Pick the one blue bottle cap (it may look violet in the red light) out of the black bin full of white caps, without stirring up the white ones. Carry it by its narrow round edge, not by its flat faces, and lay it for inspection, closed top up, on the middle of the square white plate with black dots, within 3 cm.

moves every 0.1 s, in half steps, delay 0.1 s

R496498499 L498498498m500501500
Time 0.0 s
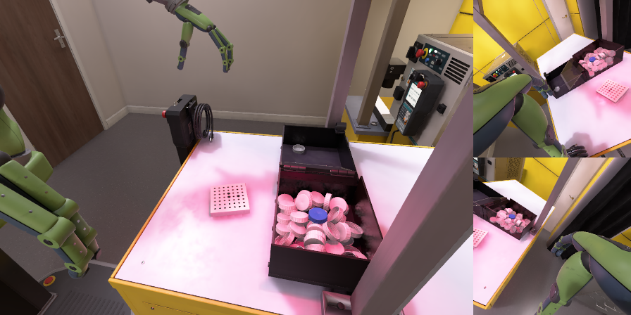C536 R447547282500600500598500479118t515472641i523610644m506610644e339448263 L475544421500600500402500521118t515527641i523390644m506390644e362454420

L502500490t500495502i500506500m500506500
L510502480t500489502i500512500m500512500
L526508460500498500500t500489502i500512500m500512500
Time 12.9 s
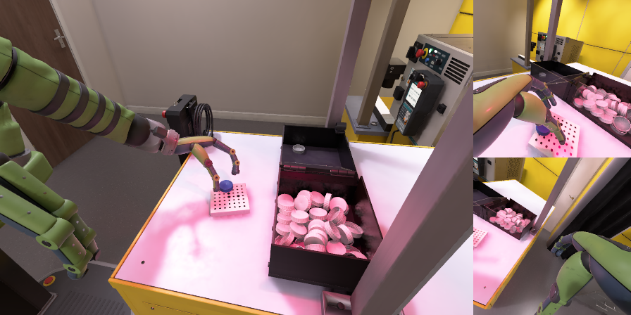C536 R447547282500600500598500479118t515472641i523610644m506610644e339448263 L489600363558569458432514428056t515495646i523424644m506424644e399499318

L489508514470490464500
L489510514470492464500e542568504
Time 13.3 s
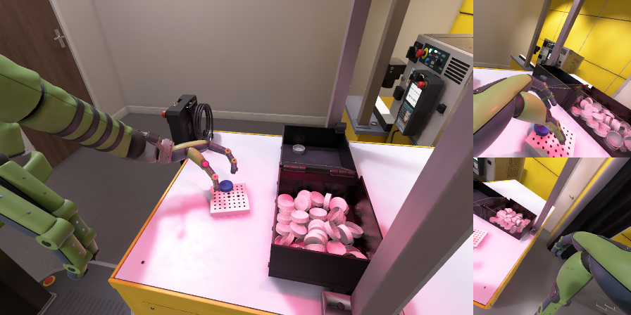C536 R447547281500600500598500479118t515472641i523610644m506610644e339448263 L488600365572550452438514423056t515495646i523424644m506424644e404508318

L491512517479494473500
hold
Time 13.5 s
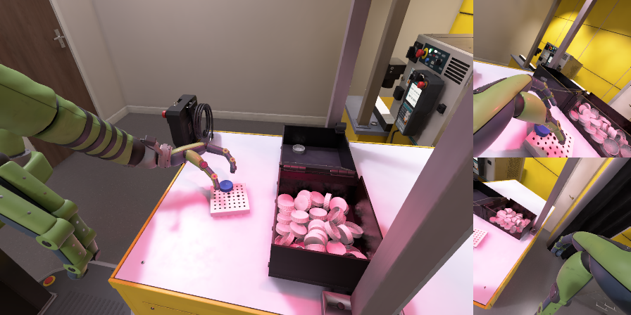C536 R447547282500600500598500479118t515472641i523610644m506610644e338448263 L488600366577539450441514420056t515495646i523424644m506424644e408513318

hold
hold
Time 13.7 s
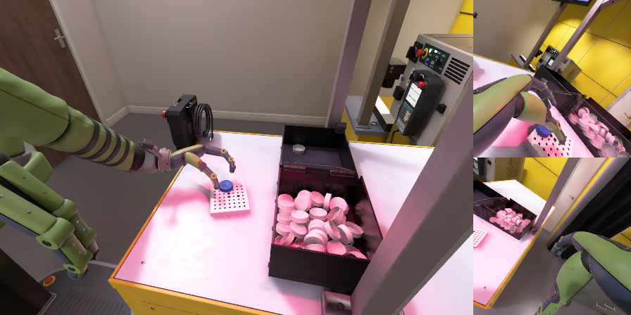C536 R447547282500600500598500479118t515472641i523610644m506610644e338448263 L488601367580533449443514419056t515495646i523424644m506424644e410517319

hold
hold
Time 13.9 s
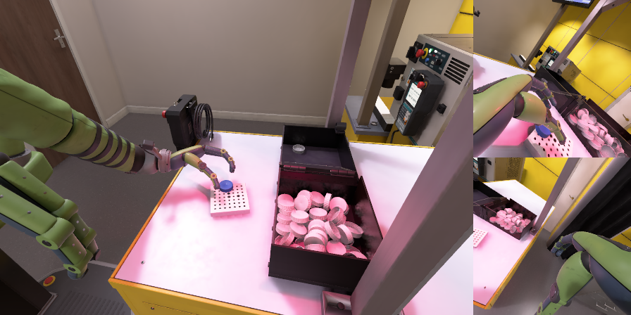C536 R447547282500600500598500479118t515472641i523610644m506610644e338448263 L488601367580531449443513419056t515495646i523424644m506424644e410517320

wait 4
L500508500
L500516500
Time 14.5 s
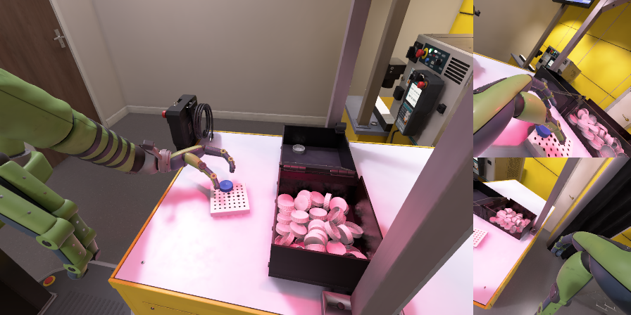C536 R447547282500600500598500479118t515472641i523610644m506610644e338448263 L488601367580531449443513419056t515495646i523424644m506424644e410517320

L498528500
L498534500
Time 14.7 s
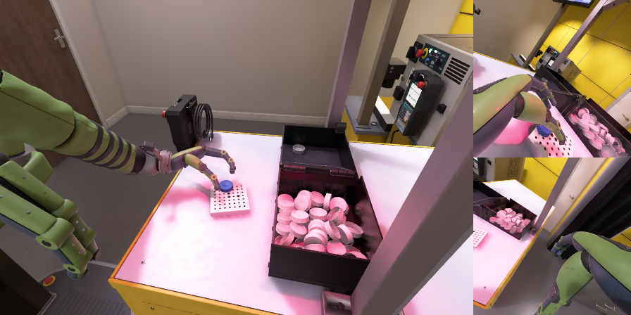C536 R447547282500600500598500479118t515472641i523610644m506610644e338448263 L488603367580531449443513419056t515495646i523424644m506424644e411518320

L498532500e509532498
L500524502e507528497
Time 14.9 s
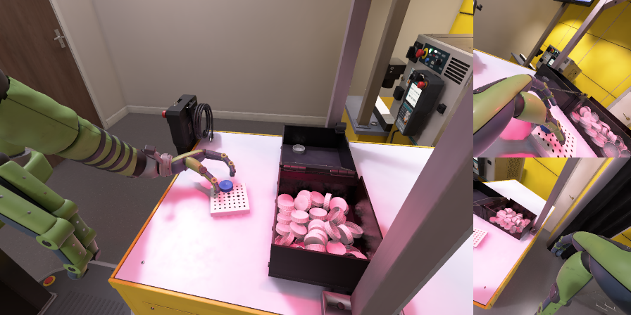C536 R447547282500600500598500479118t515472641i523610644m506610644e338448263 L488605367580531449443513419056t515495646i523424644m506424644e412520320

L498520502
L498516500
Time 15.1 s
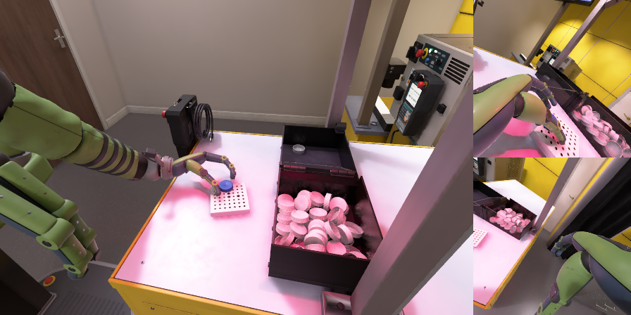C536 R447547282500600500598500479118t515472641i523610644m506610644e338448263 L488607367580531449443513419056t515495646i523424644m506424644e412522320

L498510500
hold
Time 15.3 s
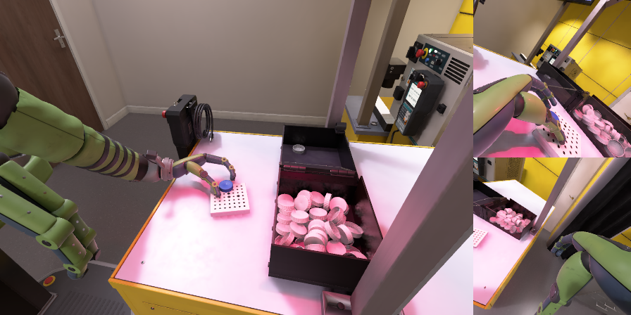C536 R447547282500600500598500479118t515472641i523610644m506610644e338448263 L488609367580531449443513419056t515495646i523424644m506424644e413524320

Lt499500500
Lt499497500i500503500m500503500
Lt499495500i500505500m500505500
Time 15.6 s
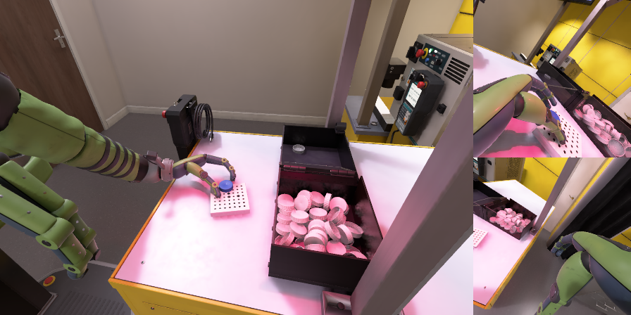C536 R447547282500600500598500479118t515472641i523610644m506610644e338448263 L488609367580531449443513419056t516495646i523424644m506424644e413525320

L498500500500498500500i500505500
Lt499495500i500505500m500505500
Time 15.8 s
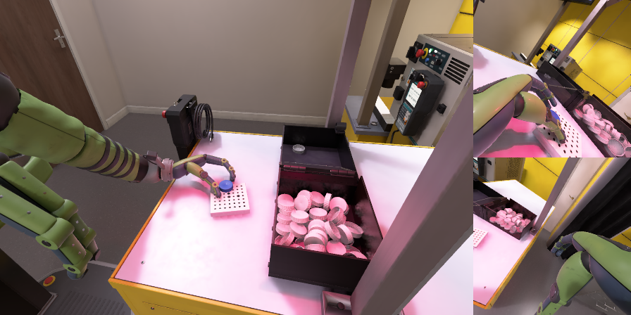C536 R447547282500600500598500479118t515472641i523610644m506610644e338448263 L488609367580531449443513419051t516492646i523426644m506426644e413525320

Lt499495500i500505500m500505500
Lt498495500i500505500m500505500
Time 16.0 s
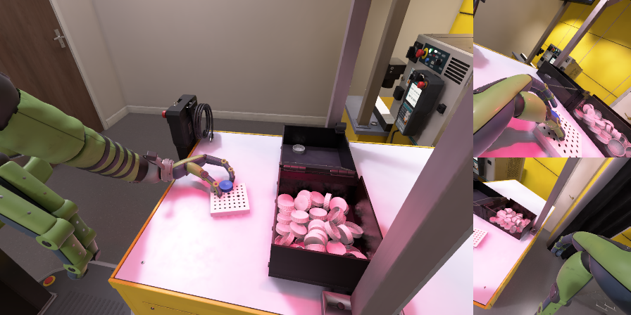C536 R447547281500600500598500479118t515472641i523610644m506610644e339448263 L488609367580531449444513418045t516489646i523429644m506429644e413524320

Lt498500500i500505500m501500500
Li500505500
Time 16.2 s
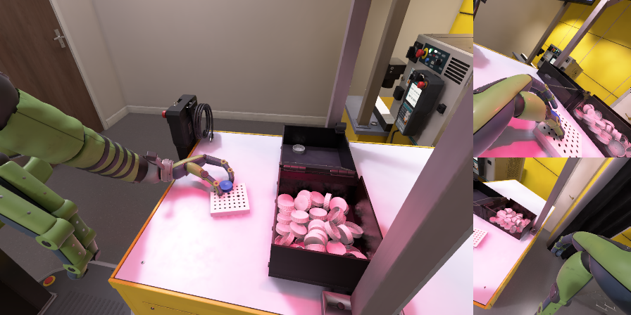C536 R447547281500600500598500479118t515472641i523610644m506610644e339448263 L488609367581531450444513418040t516486646i523433644m506431644e413524320

Li500505500m500500499
Lt499501500i500505500
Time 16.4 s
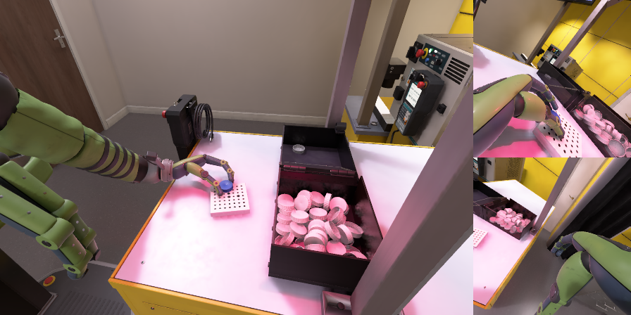C536 R447547282500600500598500479118t515472641i523610644m506610644e339448263 L488609367581531450444513418039t516487646i523436644m507430644e413524320

Li500505500
Li500505500
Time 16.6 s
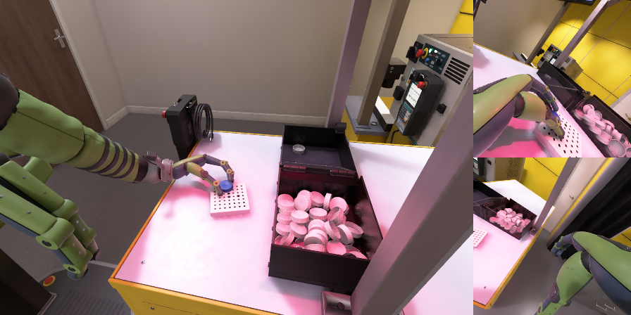C536 R447547282500600500598500479118t515472641i523610644m506610644e339448263 L488609367581531450444513418038t516487647i523439644m506430644e413524320

Li500505500
Li500505500
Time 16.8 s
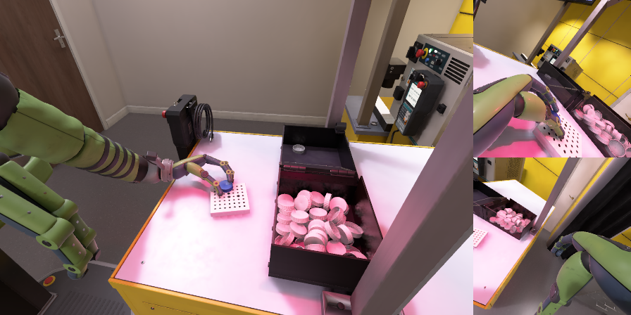C536 R447547282500600500598500479118t515472641i523610644m506610644e339448263 L488609367581531450444513418036t516487647i523442644m506430644e413524320

Li500505500
Li500505500
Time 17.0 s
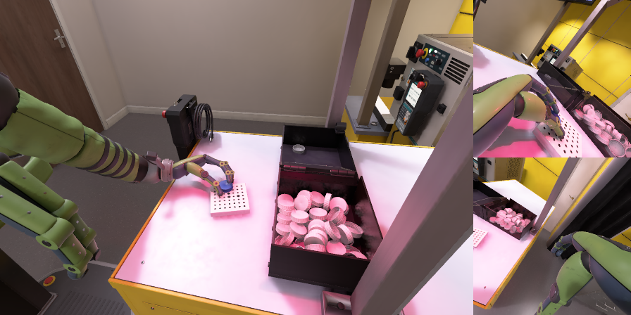C536 R447547282500600500598500479118t515472641i523610644m506610644e338448263 L488609367581531450444513418034t516487647i523445644m506430644e413524320

Li500505500
Li500506500
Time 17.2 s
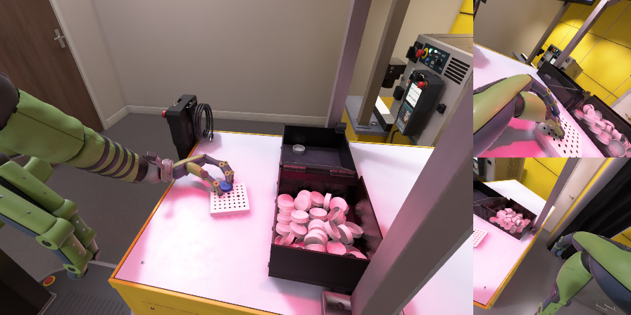C536 R447547282500600500598500479118t515472641i523610644m506610644e338448263 L488609367581531450444513418033t516487647i523448644m506430644e413524320

Li500506500
Lt499497500i500501499
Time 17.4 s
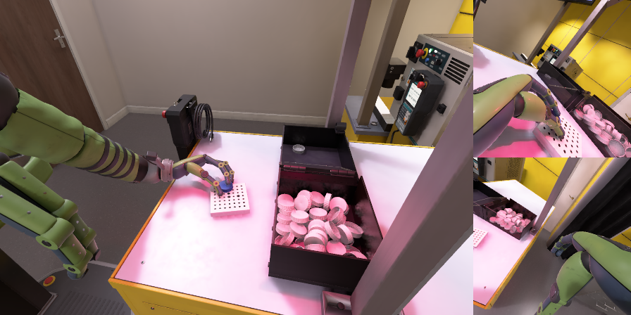C536 R447547282500600500598500479118t515472641i523610644m506610644e338448263 L488609367581531450444513418031t516487647i523451644m506430644e413524320

hold
Lt499496500i500499499m500502500
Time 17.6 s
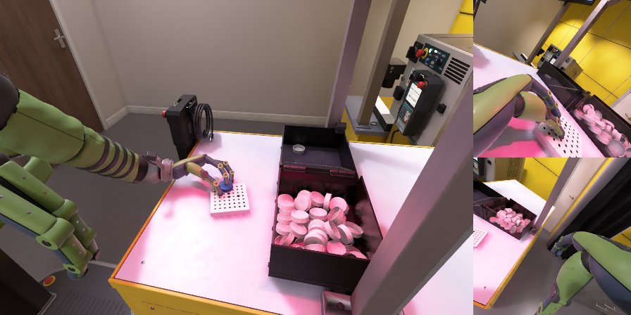C536 R447547282500600500598500479118t515472641i523610644m506610644e338448263 L488609367581531450444513418030t516487647i523455644m506430644e413524320

hold
Lt499498500
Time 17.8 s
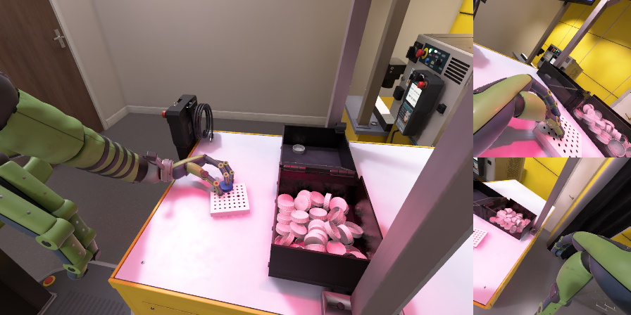C536 R447547281500600500598500479118t515472641i523610644m506610644e338448263 L488609367581531450444513418029t516485647i523453643m506429644e413524319

Lm500504499
hold
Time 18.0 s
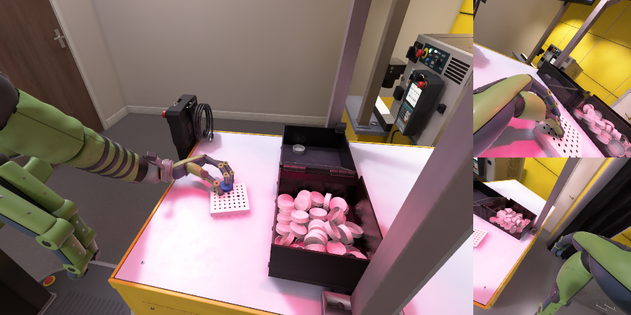C536 R447547281500600500598500479118t515472641i523610644m506610644e338448263 L488609367581531450444513418028t516485647i523453643m506430644e413524319

hold
L500492502
L500486500
L500478498
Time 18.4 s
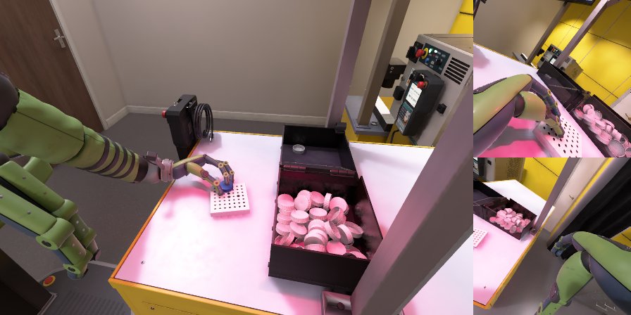C536 R447547282500600500598500479118t515472641i523610644m506610644e338448263 L488609367581531450444513418028t516485646i523453643m506430644e413524320

L499474494
L500476490
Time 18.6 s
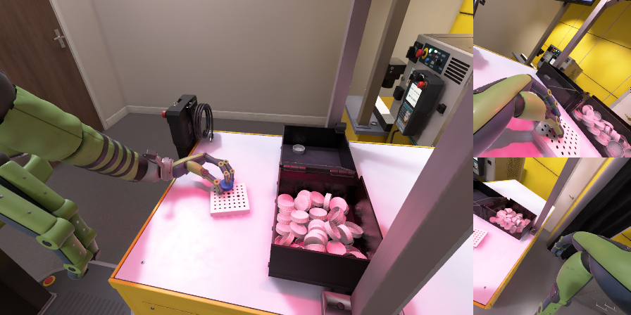C536 R447547282500600500598500479118t515472641i523610644m506610644e338448263 L488607367581531450444513418028t516485646i523453643m506430644e412523320

L500482488
L500488490
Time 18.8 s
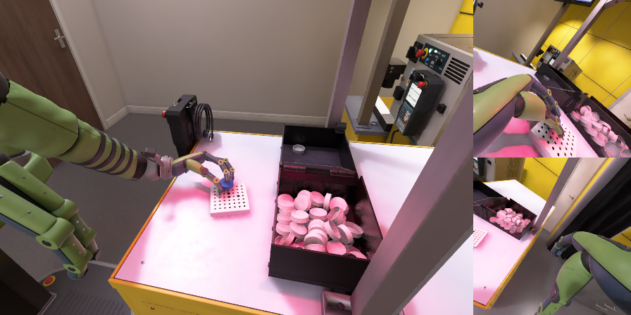C536 R447547282500600500598500479118t515472641i523610644m506610644e338448263 L488606366581531450444513418028t516485646i523453643m506430644e412521319

hold
hold
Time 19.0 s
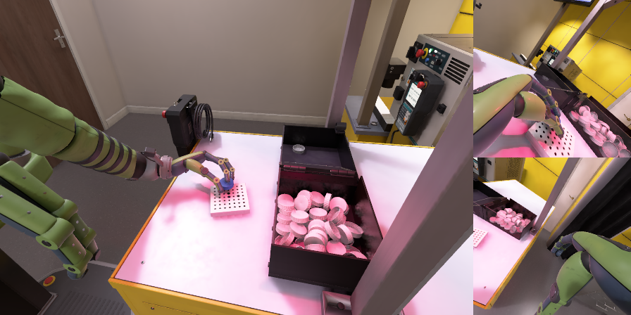C536 R447547282500600500598500479118t515472641i523610644m506610644e338448263 L488605365581531450444513418028t516485646i523453643m506430644e411520319

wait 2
L500498492
L503500482e490502488
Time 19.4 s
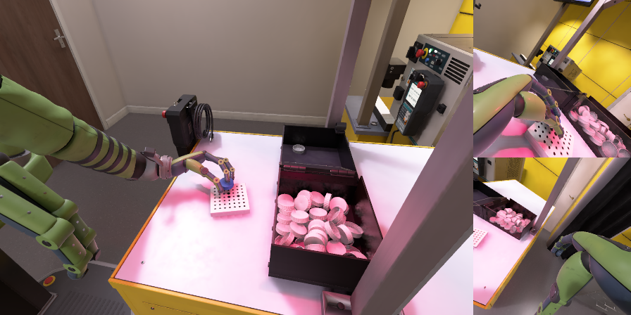C536 R447547282500600500598500479118t515472641i523610644m506610644e338448263 L488605365581531450444513418028t516485646i523453643m506430644e411519319

L506502469500502500500e485502483
L508506461e481504480
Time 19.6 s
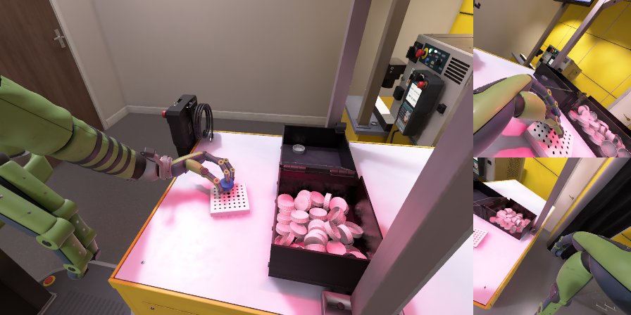C536 R447547282500600500598500479118t515472641i523610644m506610644e338448263 L488605364581531450444513418028t516485646i523453643m506430644e410519318

L504514466
L503520474
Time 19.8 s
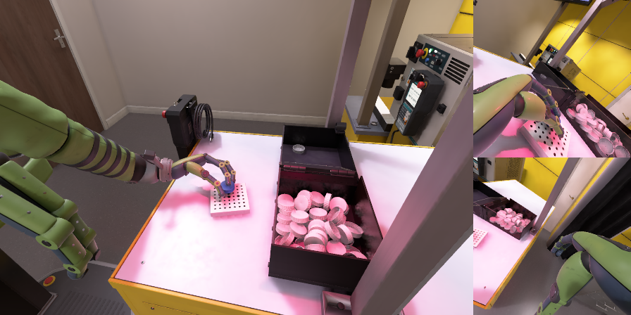C536 R447547281500600500598500479118t515472641i523610644m506610644e338448263 L489605361580531449443513419028t516485646i523453643m506430644e408520316

L501520486
L501518494
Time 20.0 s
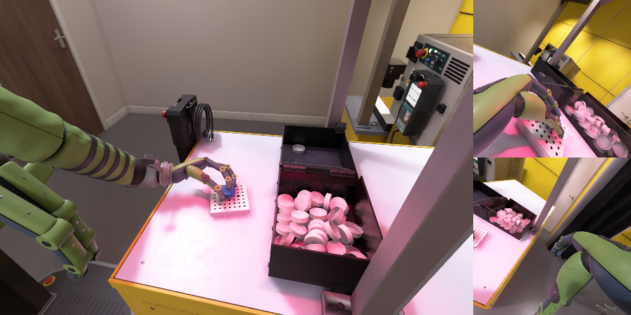C536 R447547281500600500598500479118t515472641i523610644m506610644e338448263 L489606359580531449443513419028t516485646i523453643m506430644e408520316

L498512500
hold
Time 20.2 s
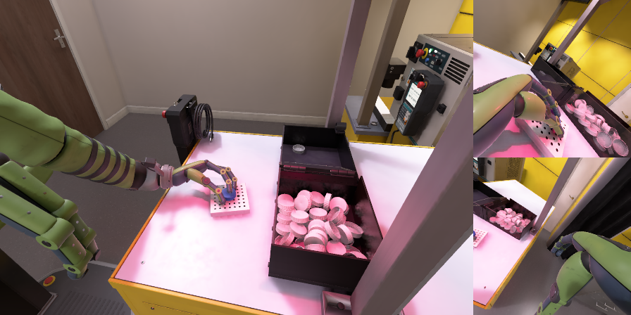C536 R447547282500600500598500479118t515472641i523610644m506610644e338448263 L490608358580531449443513419028t516485646i523453643m506430644e408521316

hold
hold
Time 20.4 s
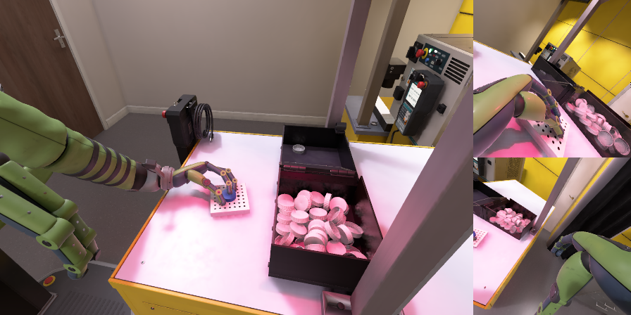C536 R447547282500600500598500479118t515472641i523610644m506610644e338448263 L490609358580531449443513419028t516485646i523453643m506430644e408522316

Lt500498500m500502499
Lt500499500m500501500
Lt500501500i500499500m500499500
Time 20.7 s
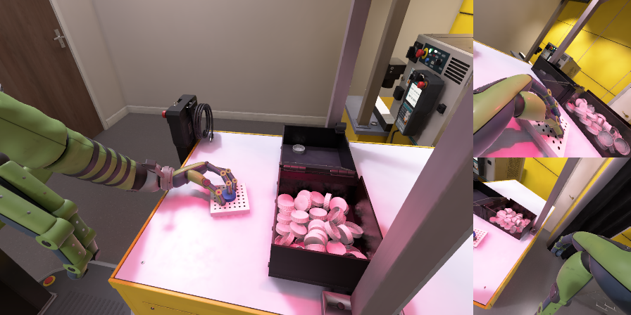C536 R447547281500600500598500479118t515472641i523610644m506610644e338448263 L490609358580531449443513419028t516485646i523453643m506430644e408522316

Lt500502500i500498500m500499500
Lt500503500i500497500m500498500
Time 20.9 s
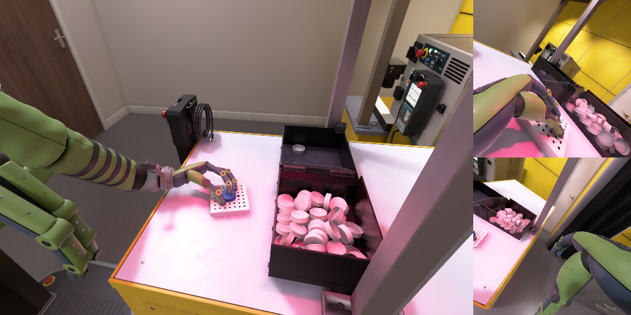C536 R447547281500600500598500479118t515472641i523610644m506610644e338448263 L489609358580531449443513419029t516485646i523453643m506429644e408522316

Lt500503500i500497500m500497500
Lt500506499i500493500m500495499
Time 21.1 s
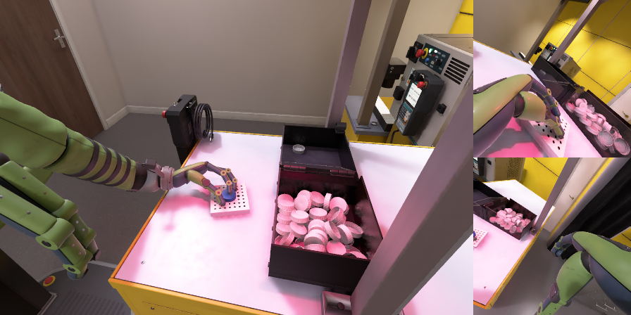C536 R447547281500600500598500479118t515472641i523610644m506610644e338448263 L490609358580531449443513419032t516487646i523452643m506428644e408522316

Lt500509499i500483501m500492500
Lt499508499i500479501m500495500
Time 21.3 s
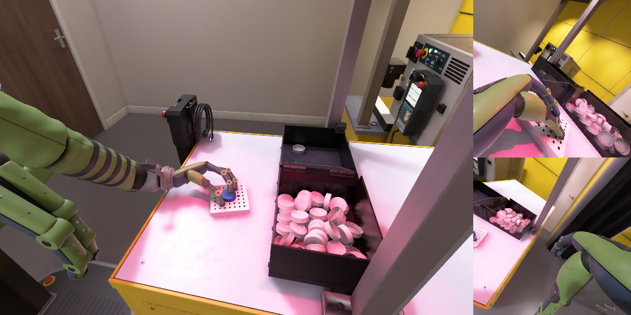C536 R447547281500600500598500479118t515472641i523610644m506610644e338448263 L490609358580531449443513419036t516489646i523449643m506425644e408522316

Lt499506499i500482501m500499500
L500500500t499504499i500490500m500503499
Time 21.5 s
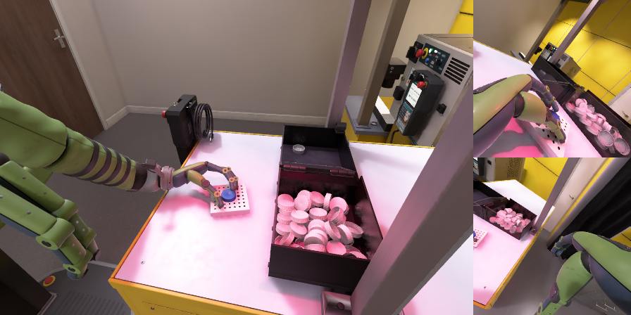C536 R447547281500600500598500479118t515472641i523610644m506610644e338448263 L490609358580531449443513419051t516494646i523436644m506421644e408522316

Lm500504500
L498498500t499508499i500494500m500499500
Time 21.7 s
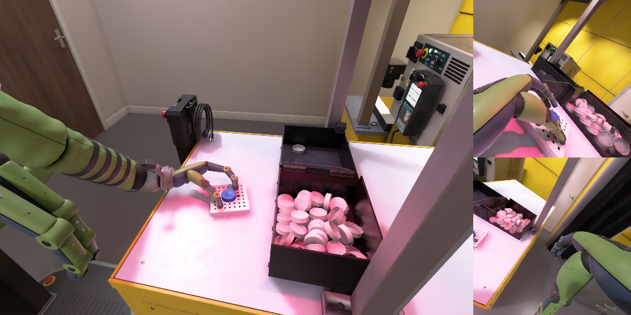C536 R447547282500600500598500479118t515472641i523610644m506610644e338448263 L490609358580531449443513419056t516496646i523427644m506422644e408522316

L498490500t498514497i500490500m500492500
L498478500t498520496i500487500m500488500
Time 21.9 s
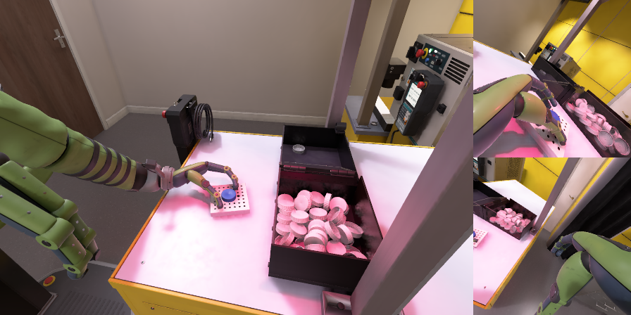C536 R447547282500600500598500479118t515472641i523610644m506610644e338448263 L490609358580531449443513419058t516497645i523425644m506423644e409522316

L498458502t498517496e486466497
L496438501t500505499i500495500e480448500
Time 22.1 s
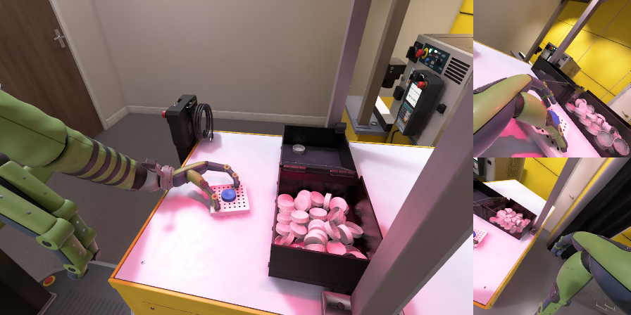C536 R447547281500600500598500479118t515472641i523610644m506610644e338448263 L490608358580531449443513419077t515509643i523417644m506416644e408521316

L487416504t501495501e469428500
L477398506t501491502e460410505
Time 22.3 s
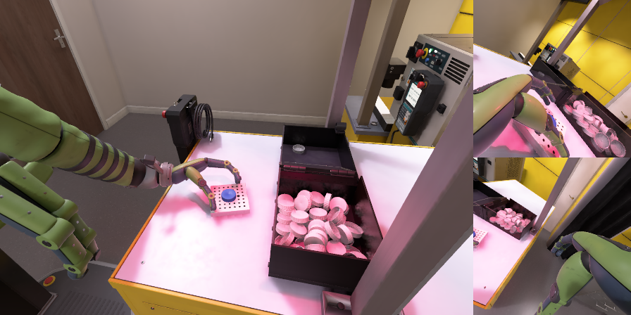C536 R447547281500600500598500479118t515472641i523610644m506610644e338448263 L490604358580531449443513419090t514517641i523412644m506412644e407518316

L462392509t501493502e450402505
L449392512t500496501e446400508
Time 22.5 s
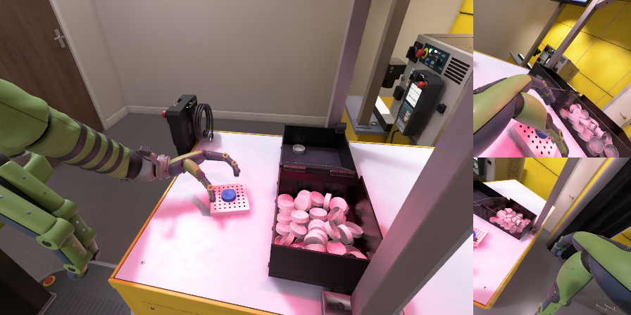C536 R447547282500600500598500479118t515472641i523610644m506610644e339448263 L488595358580531449443513419083t515510643i523412644m506412644e402508316

L445404512e444410507
L447418512
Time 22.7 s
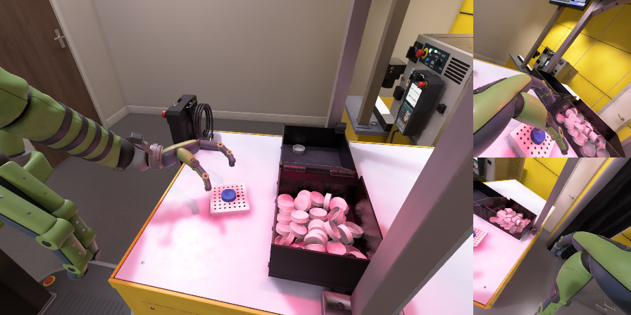C536 R447547281500600500598500479118t515472641i523610644m506610644e339448263 L485589359580531449443513419081t515508644i523412644m506412644e400504316

L457438510
L468456508
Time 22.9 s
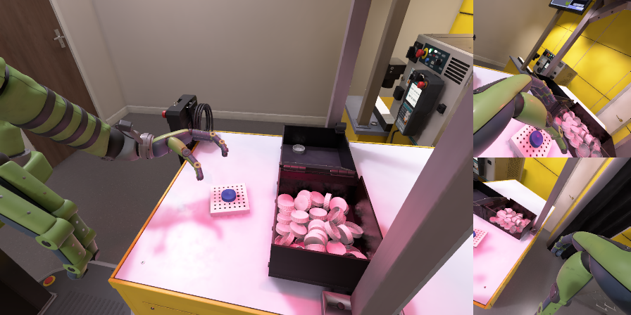C536 R447547281500600500598500479118t515472641i523610644m506610644e339448263 L481582360580531449443513419080t515507644i523412644m506412644e396497317

L481472504
hold
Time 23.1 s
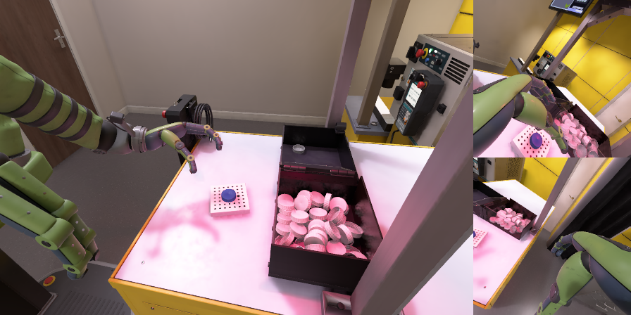C536 R447547281500600500598500479118t515472641i523610644m506610644e339448263 L478578361580531449443513419080t515507644i523412644m506412644e393493318

hold
hold
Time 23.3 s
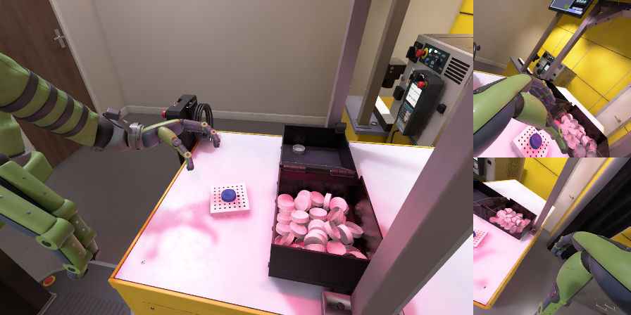C536 R447547282500600500598500479118t515472641i523610644m506610644e339448263 L477577361580531449443513419080t515507644i523412644m506412644e392491318

L498498502
hold
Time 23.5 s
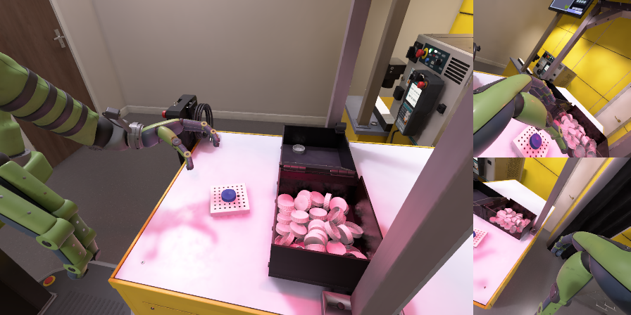C536 R447547281500600500598500479118t515472641i523610644m506610644e339448263 L477577361580531449443513419080t515507644i523412644m506412644e392491318

hold
hold
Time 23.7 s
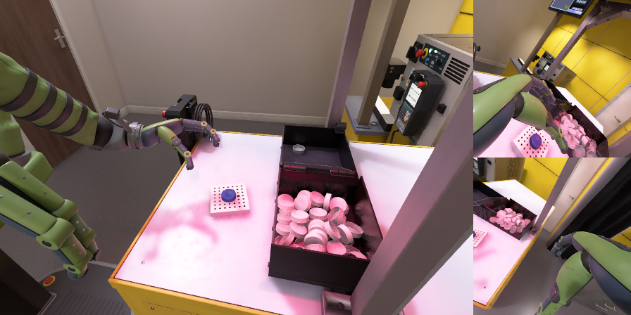C536 R447547282500600500598500479118t515472641i523610644m506610644e339448263 L477577361580531449443513419080t515507644i523412644m506412644e392491318

hold
hold
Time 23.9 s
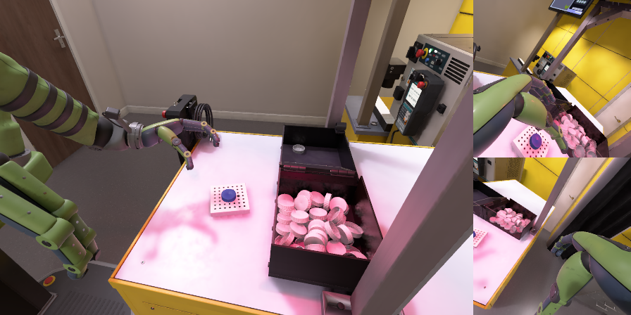C536 R447547282500600500598500479118t515472641i523610644m506610644e339448263 L477577361580531449443513419080t515507644i523412644m506412644e392491318

hold
